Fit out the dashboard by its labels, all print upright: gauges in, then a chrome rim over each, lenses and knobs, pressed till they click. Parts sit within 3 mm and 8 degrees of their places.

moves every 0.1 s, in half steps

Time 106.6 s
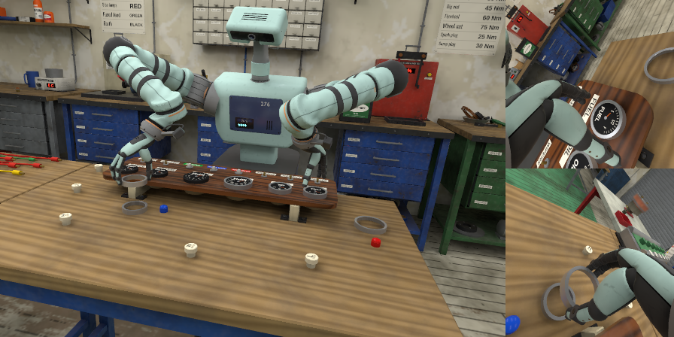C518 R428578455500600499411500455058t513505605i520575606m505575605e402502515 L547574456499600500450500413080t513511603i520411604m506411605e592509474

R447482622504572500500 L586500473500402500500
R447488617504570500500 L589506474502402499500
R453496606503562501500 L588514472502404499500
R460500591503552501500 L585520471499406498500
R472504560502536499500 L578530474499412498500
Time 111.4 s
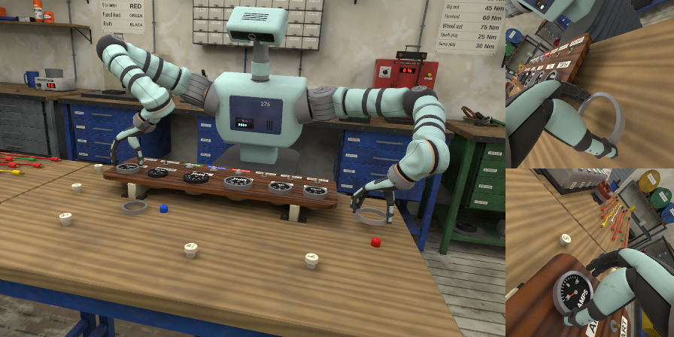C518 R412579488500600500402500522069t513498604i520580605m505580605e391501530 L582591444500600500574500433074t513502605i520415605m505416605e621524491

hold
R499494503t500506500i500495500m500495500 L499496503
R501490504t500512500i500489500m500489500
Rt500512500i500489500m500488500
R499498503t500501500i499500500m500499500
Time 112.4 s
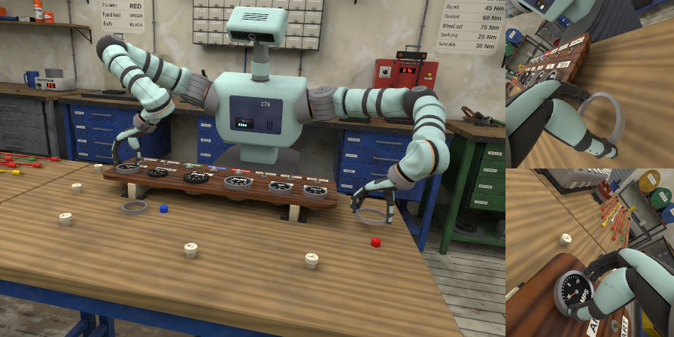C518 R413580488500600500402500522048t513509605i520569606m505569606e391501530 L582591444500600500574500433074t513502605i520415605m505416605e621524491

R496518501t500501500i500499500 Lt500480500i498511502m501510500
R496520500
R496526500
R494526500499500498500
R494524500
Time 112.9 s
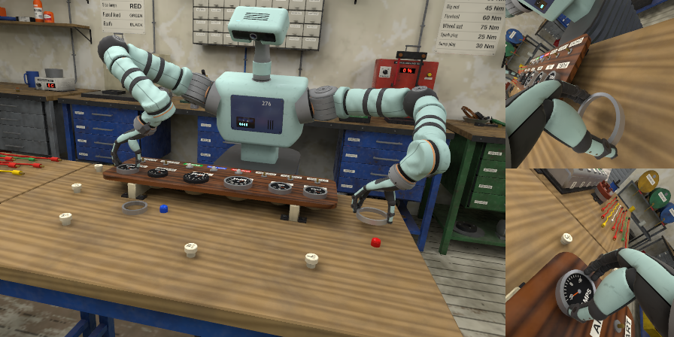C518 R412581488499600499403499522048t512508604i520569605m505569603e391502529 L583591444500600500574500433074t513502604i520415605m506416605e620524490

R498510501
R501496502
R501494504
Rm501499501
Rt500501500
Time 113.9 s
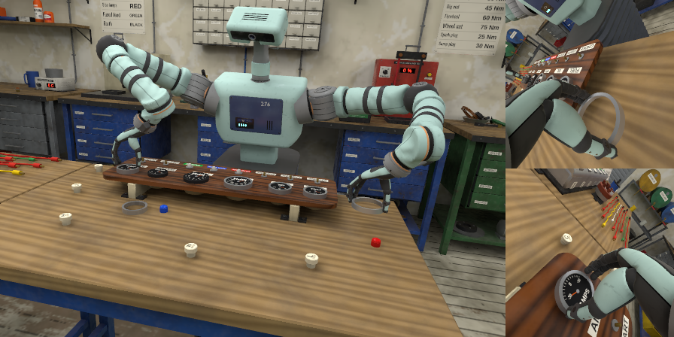C518 R413579488500600500403500522059t513503606i520576607m506574606e391501530 L577582445500600500574500433074t513502604i520415605m506416605e621521492

R508472482500506500500t500487499i500512499e505496492 L399428533e483474489
R520478453500514500500e530496456 L380454538
R534488422500522500500 L369480538
R545500401500526500500 L368492536
R550516392500528500500 L369496538
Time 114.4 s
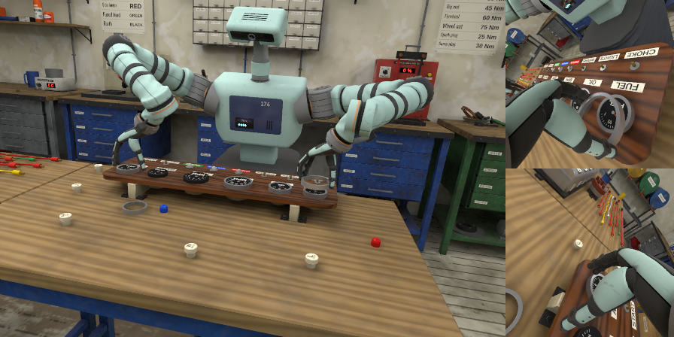C518 R421576468500600501408500540079t512493604i520585606m506585606e401501516 L543574455501600500574499433074t513502604i520415605m506416605e613517485

R547528400497528499500 L368494541
R539538418496522500500 L367496543499500503500
R523546450498514501500 L367496543
R510546477498508501500 L364496542
R503528492 L364500542
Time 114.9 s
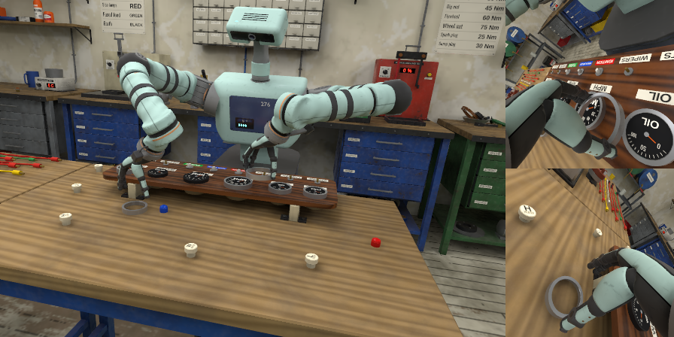C518 R429588452500600501416499554079t512493604i520585606m506585606e417513499 L507574465501600500574499432074t513502604i520415605m506416605e593520472

R500508500 L366502542
L366502542
L368504541
L379506537
L396506530
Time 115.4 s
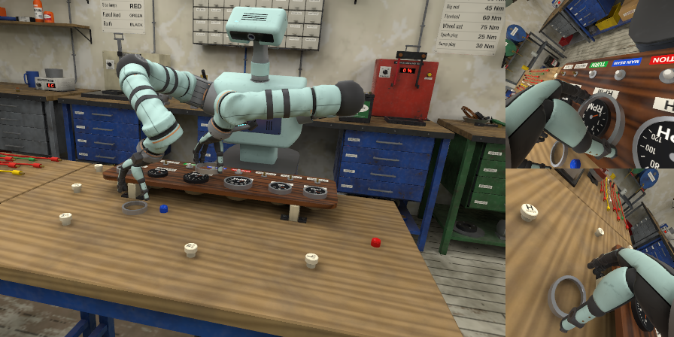C518 R429588452500600500416500554079t512493604i520585606m506585606e417514499 L472575475501600500574499432074t513502604i520415605m506416605e561522466

L433506522
R503498503499500498500 L466504513
L490502506
L499500503
R501496502
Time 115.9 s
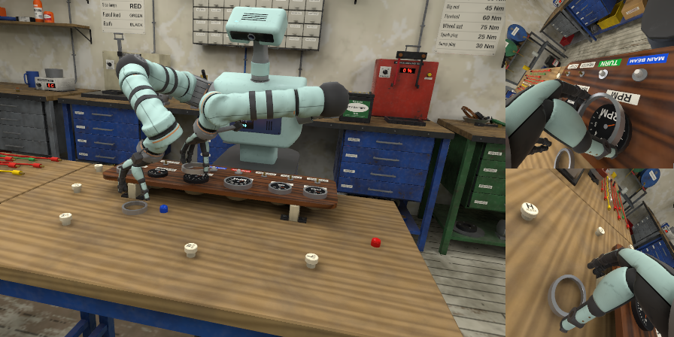C518 R429588452501600500416501554079t512493604i520585606m506585606e417514499 L465577477500600500574500432074t513502604i520415605m506416605e552523467

hold
hold
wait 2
R503496503 L505496502
hold
hold
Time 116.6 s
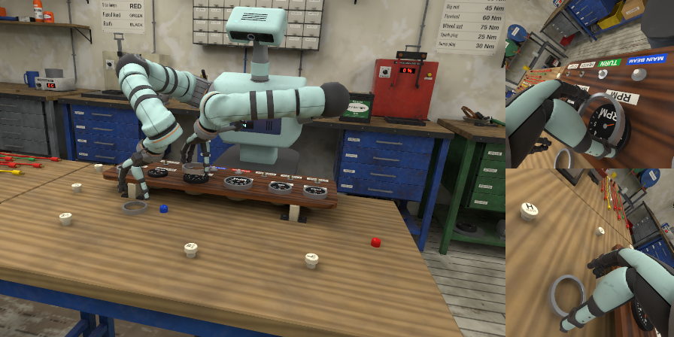C518 R429588452501600500416501554079t512493604i520585606m506585606e417514499 L465577477500600499574500433074t513502604i520415605m506416605e552523467

R501496502
hold
R501512502 L502504499502502499500
R501538504501500502500 L500516496504502499500
R501544502 L500522496503500497500
R501530502 L501518497
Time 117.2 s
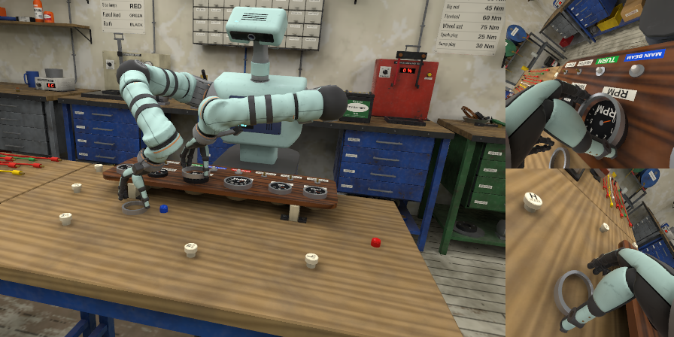C518 R429595452500600500416500554079t512493604i520585606m506585606e418519498 L465580476501600502573500432074t513502604i520415605m506416605e551526467

R503514503 L503512501
L501510504
L501506504
hold
hold
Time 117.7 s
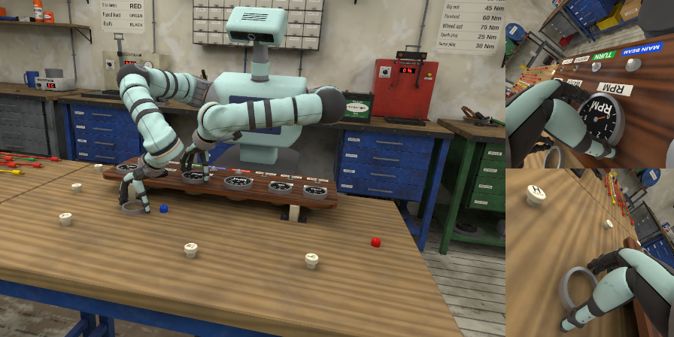C518 R429597452500600500416500554079t512493604i520585606m506585606e418520498 L465583476502600502573500432074t512502604i520415605m506416605e551527467

R498498501t500503500i500498500m500498500 Lt501485501i499508502m500507500
Rt500508500i500492500m500492500 Lt500495501i500503501m500502500
Rt500512500i500489500m500489500 Lt500501500i500499500m500499500
Rt500511500i500490500m500489500 Lt500501500i500499500m500499500
Rt500511500i500490500m500489500 L503498501500500500500t500501500i500499500m500498500
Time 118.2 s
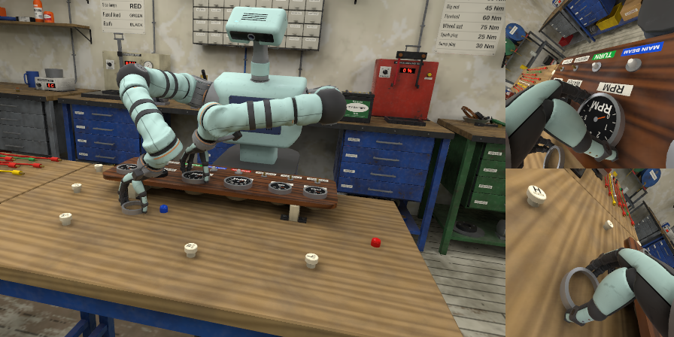C518 R429597452500600500416500554060t513503605i520575606m506575606e418520498 L465583476502600502573500432078t512505604i520413605m505414605e551527467

Rt500503500i499500500m500500499 L503496501t500502500i500499499m500498500
Rt501511500i499498500m500497499 L501494502t500503500i500498499m500497500
Rt501519500i499495500m500494499 L501490502t500502500m500498500
R503494501i499492500m500492499 L501480504499500503500i499497499m501500500
R503490503t501520499i499489500m500489499 L500470504497500503500m500501500
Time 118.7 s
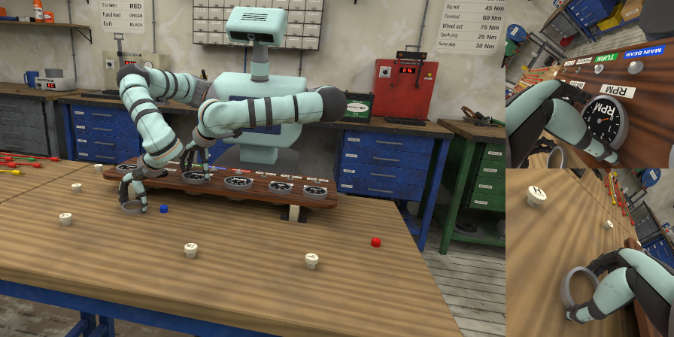C518 R429597452500600500416500554058t513505605i520575605m506576605e418520497 L465580476500600501573501432080t512507604i520413605m506412605e551526467

R501484504t500519498 L501478504t500502499i500498499
R501478502 L501490502i500501500
R501472502 L501496502t501501500
R501470502
R503478501
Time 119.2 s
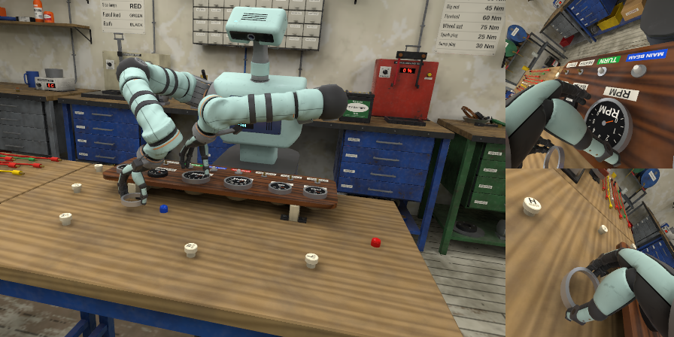C518 R429591452500600500416500554058t512505605i520575606m506575605e417516498 L465578476500600501573500432080t513509604i520413605m505412605e551525467

hold
R501496504
hold
R501496502
Lt500497501i500505501m500503500
L503496501499500503500t500492501i500507501m500508500
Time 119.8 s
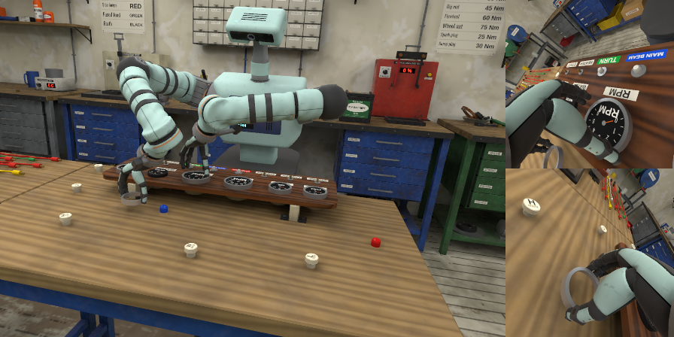C518 R429591452500600500416500554058t512505605i520575606m506575605e417516499 L465578476500600501573500432080t513507604i520415605m505414605e551525467

L504494500t500489500m500512500
L504496500t500493500i500505500m500505500
L503500501t499498499i500504500m500505500
L501502504t499498500i501504500
L501500504t500499500i501500500m500501500
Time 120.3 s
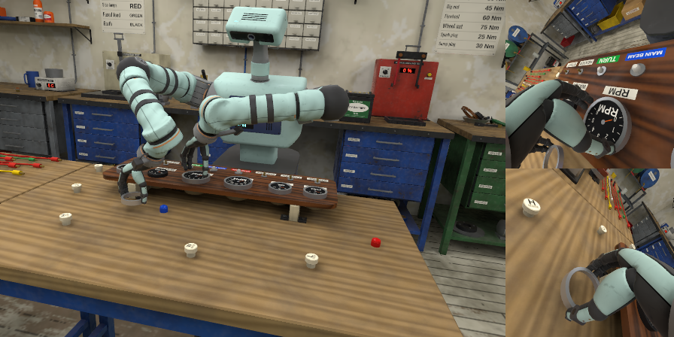C518 R429591452500600500416500554058t512505605i520575606m506575605e418516499 L465579476499600500573501432062t512498605i520423606m505424605e552525467

L501500502t500498500i500499500m500501500
L501504502t500499500i500499500
L501510502i500501500
L500516500
L502520499
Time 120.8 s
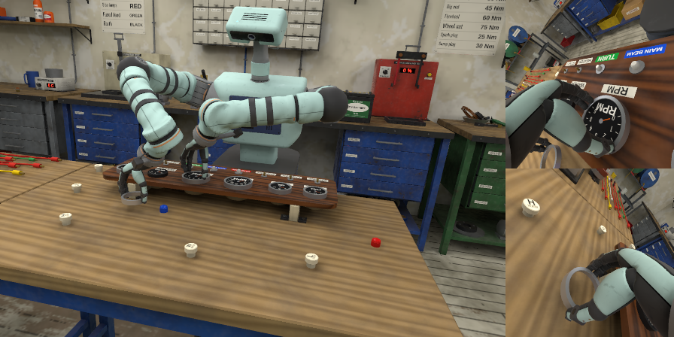C518 R429591452500600500416500554058t512505605i520575606m506575605e418516499 L465581476499600500573501432061t513497605i520423606m506424604e552526467

L501524497m500501501
L501524497
L501522497t500499500
L502510499
L504498500
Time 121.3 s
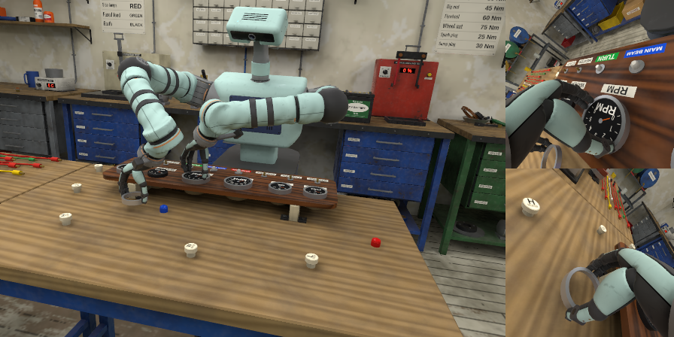C518 R429591452500600500416500554058t512505605i520575606m506575605e418516498 L465581476498600501573502432061t513497604i520423606m506424604e552527467

L503496503
Lt500499500i500501500
hold
L503498503
hold
L503496501t500501500m500501500
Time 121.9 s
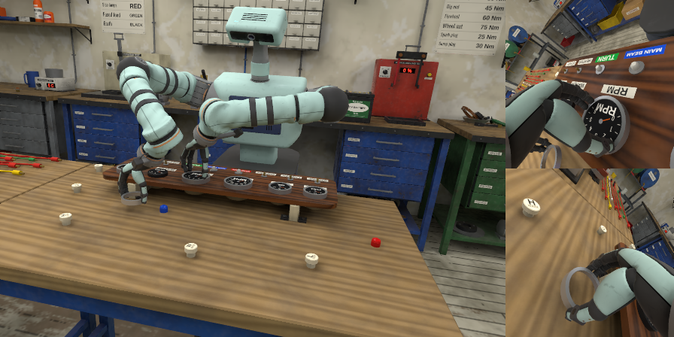C518 R429591452500600500416500554058t512505605i520575606m506575605e418516499 L465580476499600500573501432059t513496604i520424605m505424605e552526466

L502490499t500503500i500499500m500499500
L507476491499498498500t500504500i500498500m500497500
L514464475499492498500
L524466439497484499500
L536472406497478499500
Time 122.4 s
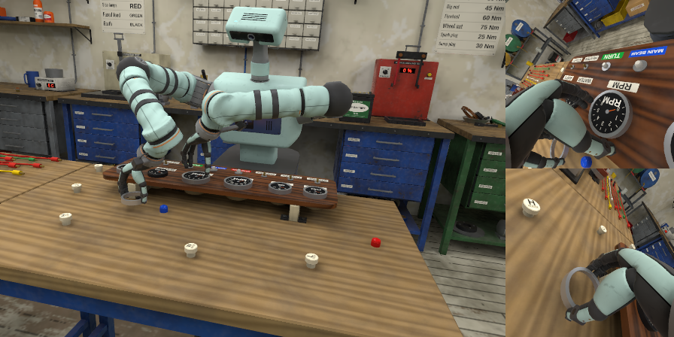C518 R429591452500600500416500554058t512505605i520575606m506575605e418516499 L468574469500600500578500437065t513499604i520422606m505422605e555523466

L546478386500474500500t500501500
L548482376500472500500
L547486383497474499500
R501490504 L540490399497476499500
R503458514 L526494434498482501500
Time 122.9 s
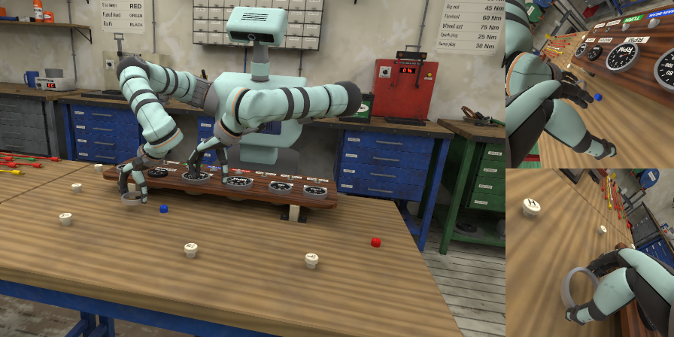C518 R429590452500600500416500554058t512505605i520575606m506575605e417515499 L480570437501600500591499458066t513500604i520422606m505421605e559522466

R506428532 L515496468
R516428569 L507496491497496499500
R525446602e460464539 L503496501499498498500
R528470616 L500498504
R526490610
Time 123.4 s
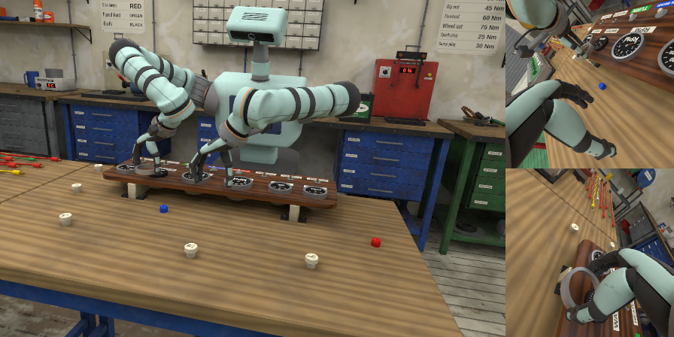C518 R434576472500600499415501553058t512505605i520575606m506575605e408504509 L481570432501600500592499462066t513500604i520422606m505421605e559522466

R518500579503502501500t502519499i500490500m499489499
R510504543
R507502519
hold
hold
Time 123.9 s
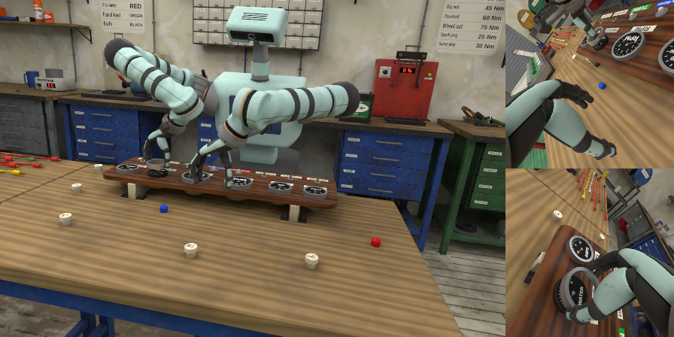C518 R436577483499600500416500554058t513504605i521574606m505575605e405504512 L481570432501600500592499462066t513500604i520422606m505421605e558523466

hold
hold
R500510500
R500522500
R501522502
R501514502
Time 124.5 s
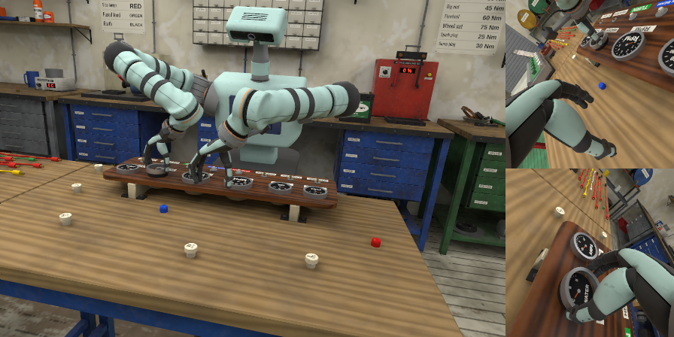C518 R436581483499600500416499554058t513504605i521574606m505575605e405506510 L481570432501600500592499462066t513500604i520422606m505421605e558523466

R501510502
R501508502t500520499m500490499
R501504502
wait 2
Rt500510500i499495500m500495500
R501496502t501500500i500500501m500499500
Rt500499500i500501500m500501500
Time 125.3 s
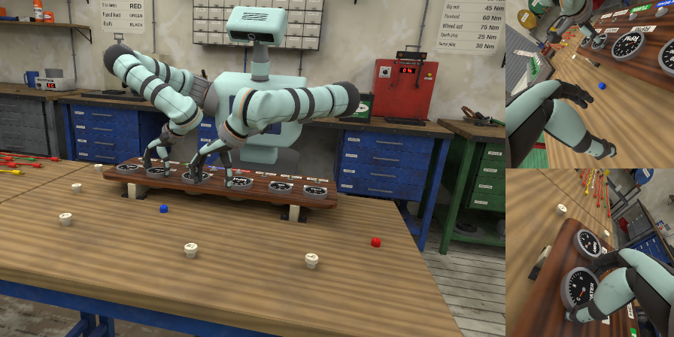C518 R436583483499600500416499554060t513503605i520575606m505575606e405508510 L481570432501600500592499462066t513500604i520422606m505421605e558523466

R501498502t500499500i500502500m500502500
Rt500499500i500502500m500502500
Rt500498500i500503500m500503500
R503494503t500497500i500502500
R501490504t500498500m500502500
R501480504
R500472504499500498500
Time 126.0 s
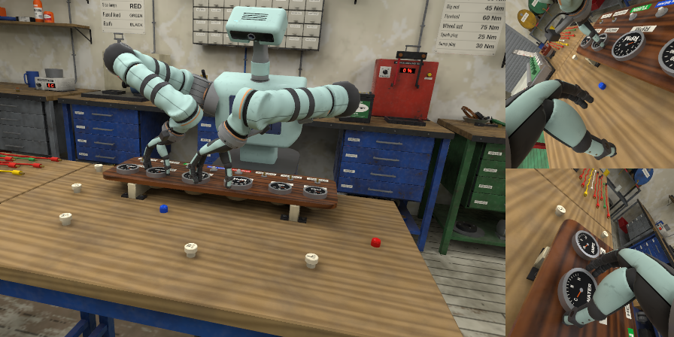C518 R436581483499600500416499554067t513499605i520579606m505579605e404507510 L481570432501600500592499462066t513500604i520422606m505421605e558523466

R500478504i500501500
R501490504
hold
hold
R501494502t500502500i499499500m501498500
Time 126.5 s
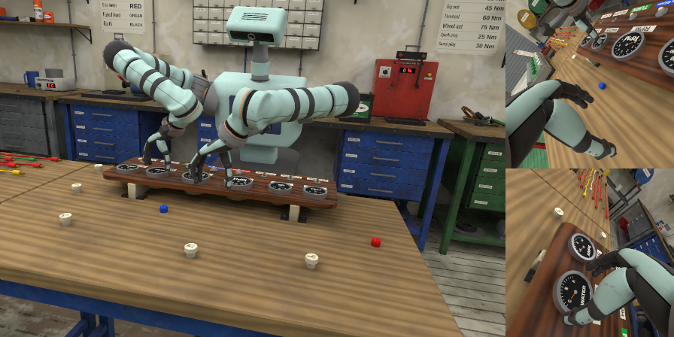C518 R436578483500600500416500554068t513499605i520580606m505579605e404505511 L481570432501600500592499462066t513500604i520422606m505421605e558523466

R501492502501500502500t500508500i499494500m501492500
Rt500512500i500490500m500488500
R501500502i500490500m500494500
Rt499504500i500498500m500495500
R501500502t499502500i500497500
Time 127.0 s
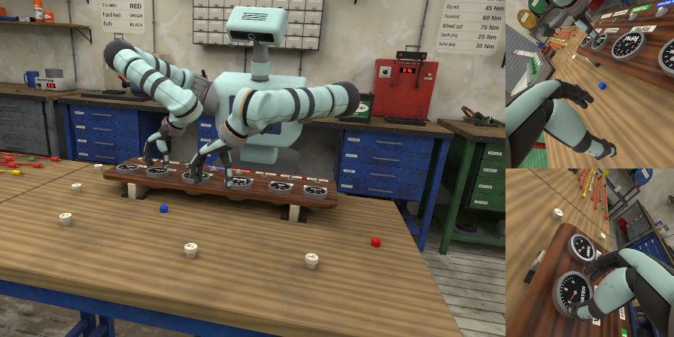C518 R436578483500600500416500554047t513510605i520570606m505569606e404505511 L481570432501600500592499462066t513500604i520422606m505421605e558523466

R501502502t499500500i500501500
R503504501
R500510500t500501500i500498500
R498516501i500500499m500499500
R498520501m500499500
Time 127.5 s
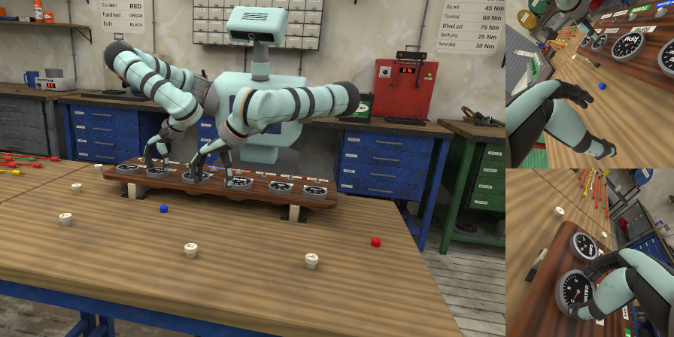C518 R436580483500600500416500554046t512510605i520569605m506568605e404506511 L482570432501600499592499462066t513500604i520422606m505421605e558523466

R497526499 L501498502
R497526497
R497524499
R498512501
R501498502
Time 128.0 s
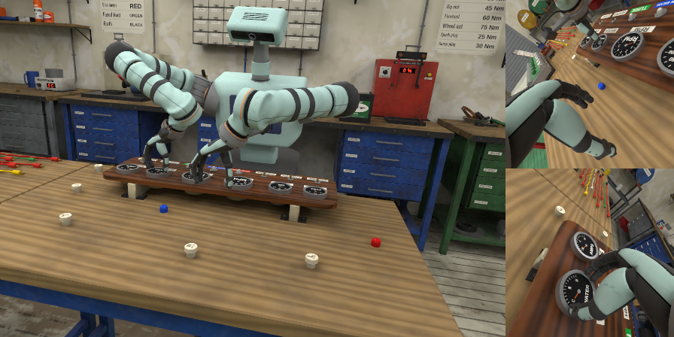C518 R436580483500600500416500554047t512510604i520570605m505568604e404507511 L482571432501600500592499462066t513500604i520422606m505421605e558523466

R503496503
hold
Ri500499500
hold
L501498504t500497500i500502500m500503500
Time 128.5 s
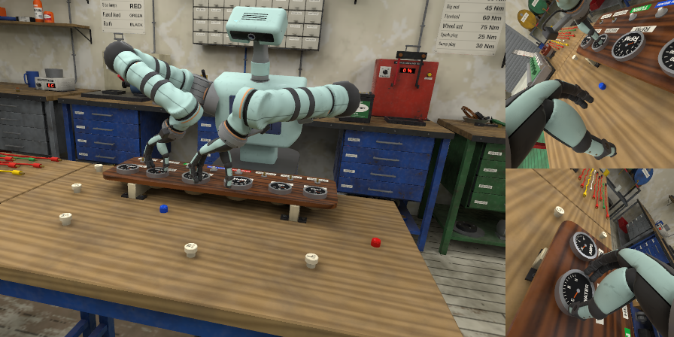C518 R436580483500600500416500554045t513511605i520569605m506567605e404506511 L481570432501600499592499462066t513500604i520422606m505421605e559523466

R501494502i500500501m500501500 L492506507t500491500i500508500m500508500
R499490503t500498500i500502500m500503500 L480514514t500488500i500511500m500512500
R489478511500506500500t500496500i500502500m500504500 L456518530t500488500i500511500m500512500
R477466524500516500500m500504500 L429520545t500498500i499500500m500501500
R451468549500534500500 L409522557t500493499i499502499m500503499
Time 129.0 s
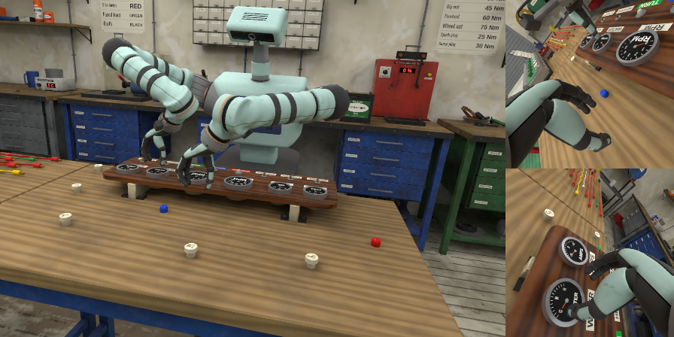C518 R432575487500600500421500561051t512508605i520571605m506571605e402503514 L469575439501600500592499462044t513489605i520432606m505432605e552525467

R423474573500550500500 L398526563t500498500i500504500m500503500
R406480588500560500500 L406530561t500496500i500505500
R399484593500566500500 L423532550i500501500m500501500
R400486595502568499500 L452534532t500492499i500503499m500503499
R402488594503566501500 L479532517t500499500i500501500m500501500
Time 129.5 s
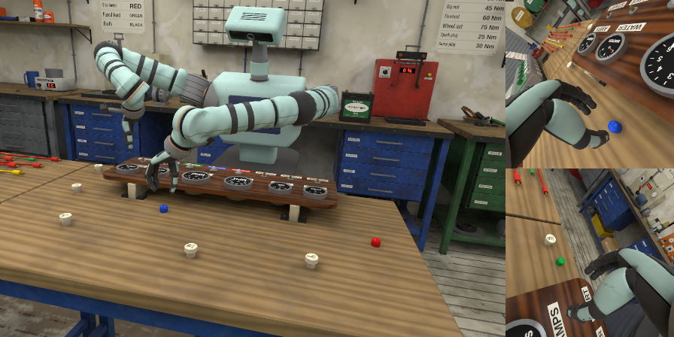C518 R405571511501600499469501595052t512507605i520571605m506572605e382505546 L448585451502600500592498462033t513482604i520436605m505437605e534531472

R410492589503562503500 L497520508t500501500
R423496577503554501500
R448498553501536502500 L504498500499500503500m500499500
R472498528501518504500
R489498511503508503500 L504496500501500502500
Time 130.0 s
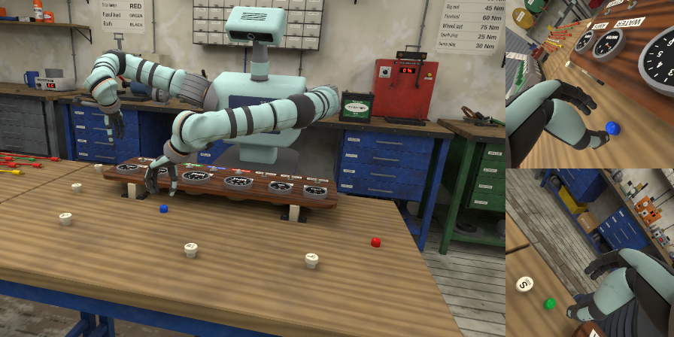C518 R390571525500600500504500600052t512507605i520571605m506572605e378511571 L448587452500600499592500462036t513485604i520437605m505436605e533533472

hold
R503496501500500500500
hold
hold
hold
hold
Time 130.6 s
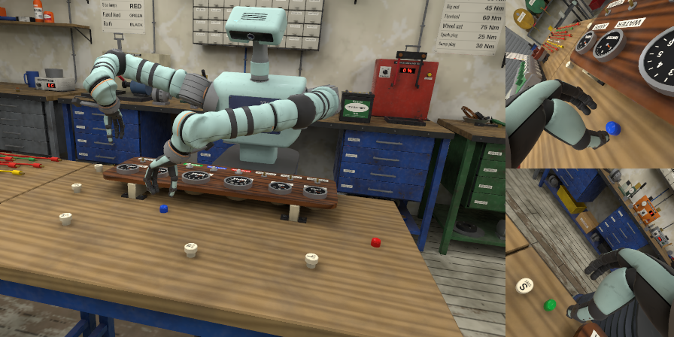C518 R390571525500600500505500600052t512507605i520571605m506572605e378511571 L448587452500600500592500462036t513485604i520437605m505436605e533533472

L504498505
hold
L505496502
hold
hold
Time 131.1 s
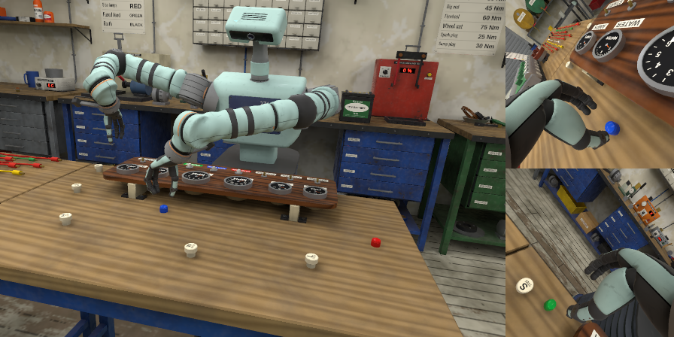C518 R390571525500600500505500600052t512507605i520571605m506572605e378511571 L448587452500600500592500462036t513485604i520437605m505436605e534533472

L502530499
L503558497
L504548499
L505524502
L505506502500500500500
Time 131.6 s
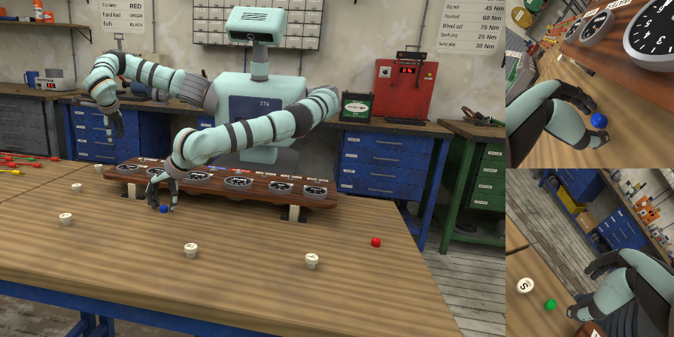C518 R390571525500600500505500600052t512507605i520571605m506572605e378511571 L448597451500600500592500462036t513485604i520437605m505436605e532539473

hold
hold
hold
R504502499t500505500i500495500m500495500 Lt500495500i500506500m500505500
R506510498 L503496503t500489500i500511500m500511500
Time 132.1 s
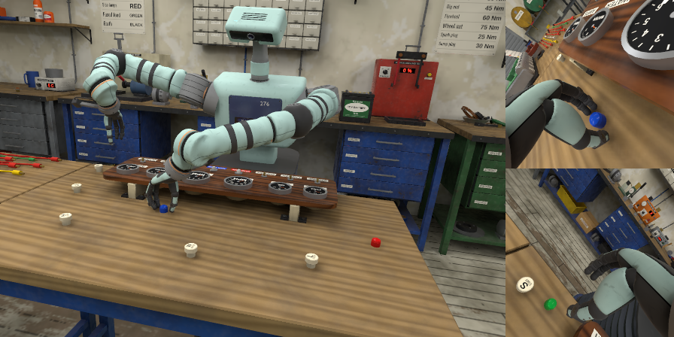C518 R390572525500600500505500600048t513509605i520569605m506570605e378511570 L448597451500600500592500462031t513483604i520439605m505438605e532539473

R504532499i500495500m500495500 Lt500488500i500512500m500512500
R504552499t500504500i500496500m500495500 L503498503t500490500i500506500m500511500
R503562501t500501500i500499500m500499500 Lt500497500i500505500m500505500
R503558501t500507499i500497500m500497499 Lt501498499i500503499m500501499
R503534501t500500499i500500501m500499500 L503496503t501492497i499506498m500503498
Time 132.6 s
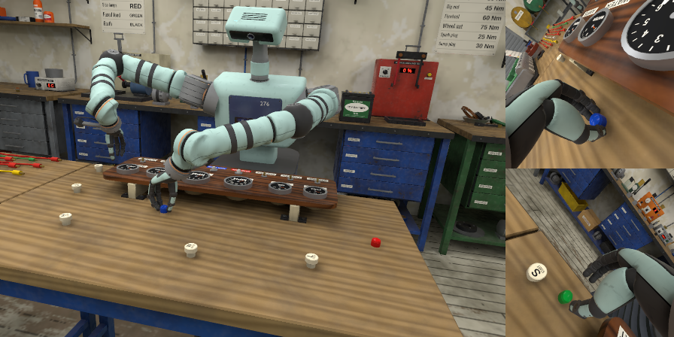C518 R390587524500600501505499600037t513515604i520564605m506565605e378512565 L448597451500600500592500462016t512476605i520448606m505448605e532539473

Rt500506499i500497500m500496499 L503494503t502485495i499508497m500506497
R503496503t500499500i500499500m500500501 L503486503t502484495
L503472503t502484495i499509497m499507497
L505444507500502500500
L510418513500506500500
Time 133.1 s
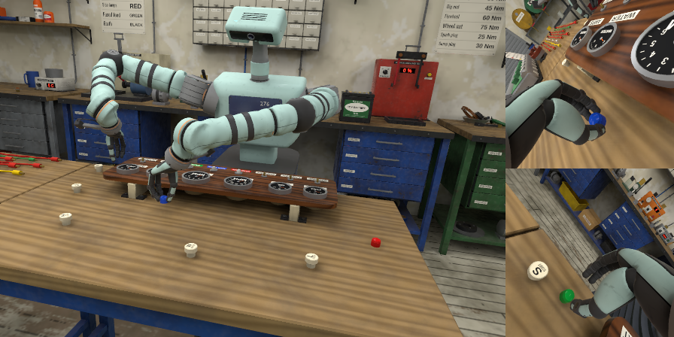C518 R390587525500600500505500600036t513515604i520563605m506564606e378512565 L448588452500600500592500461013t513474604i521448605m505448605e533535472

L523414536500522500500
L539424566500540500500
L556446594502556499500
L566468614502570499500
L569486621502576499500
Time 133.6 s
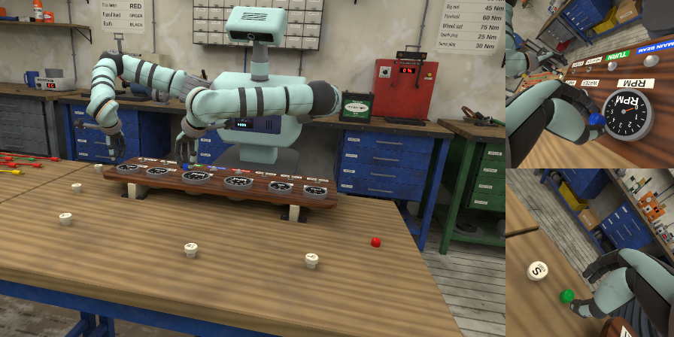C518 R390587525500600500505500600036t513515604i520563605m506564606e378512565 L461574474499600499563500422013t513474604i521448605m505449605e544523469

L569494621502576499500
L566500614502570499500
L558504600502562499500
L539506566504542499500
L523506536503522497500
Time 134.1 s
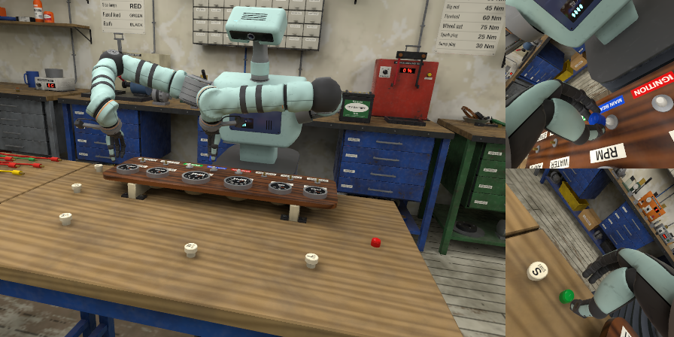C518 R390587525500600500505500600036t513515604i520563605m506564606e378512564 L475575498499600500516500401013t513474604i521448605m505448605e547521468

L511504517501510497500
hold
hold
hold
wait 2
L500498500
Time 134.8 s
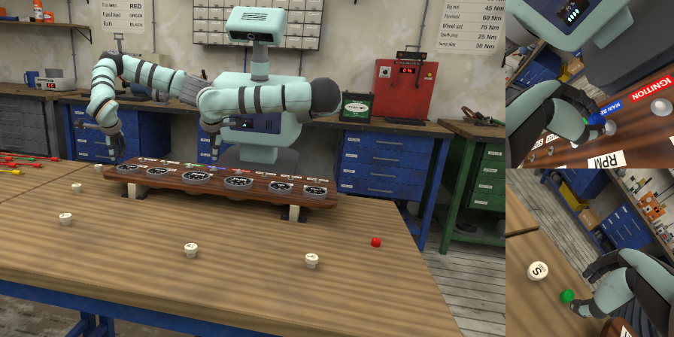C518 R390587525500600500505500600036t513515604i520563605m506564606e378512564 L475575499500600500513500401013t513474604i521448605m505448605e547521468

hold
hold
hold
R503526501499498503500 L501508502504500500500
R504554500 L499520503508500499500
R503544501 L500520500
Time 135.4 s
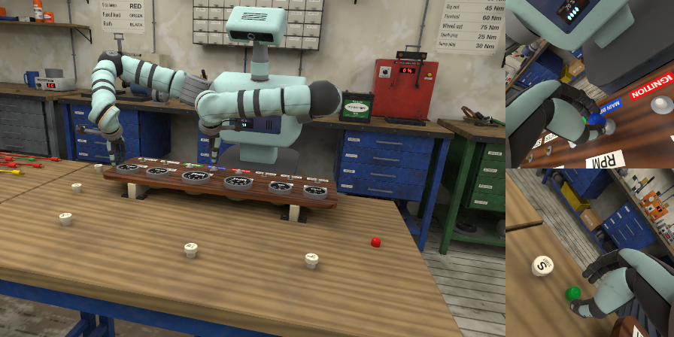C518 R391593525499600500504500600036t513515604i520563605m506564606e377513561 L475578500501600503513503401013t513474604i521448605m505448605e546524468

R503522501 L502516499
R503506501 L503514503
L504514505
L501510504
L501502502
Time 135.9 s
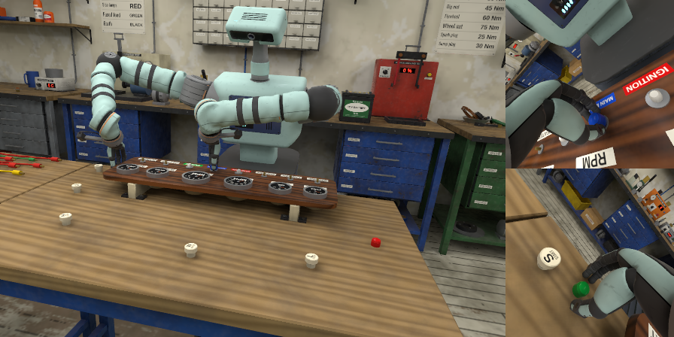C518 R391597524499600500504500600036t513515604i520563605m506564606e377514560 L475582499501600504513504401013t513475604i521449605m505449604e545526468

R501498502
Li497509497
Rt500502501i500497500m500496500 Lt501488497i498507498m500504499
R501494502t500508501i500492500m500491500 Lt500496499i499502499m500501499
R501494502502500499500t500512500i500488500m500487499 L501498502t500501500i501500500m500499500
